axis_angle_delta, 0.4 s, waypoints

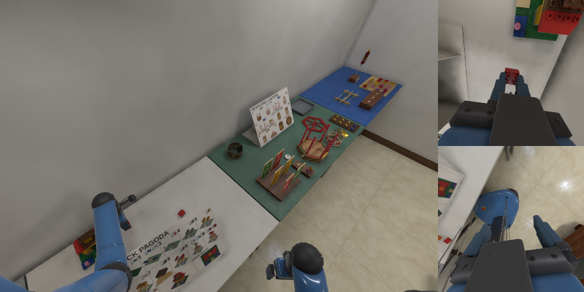R 232 -221 251, 0 0 -100, -3 -100 0, 94. L 452 439 121, 0 -1 -100, 79 61 0, 24. Base. Camera 110 0 1025, 68 0 -73, 0 -100 0

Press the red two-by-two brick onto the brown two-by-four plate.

right position: 0.0 0.0 0.0
left position: -3.5 11.7 3.2; rotation: 0.05 -0.01 1.00 3.7; gripper: 0.0
base: 0.0 0.0 0.0
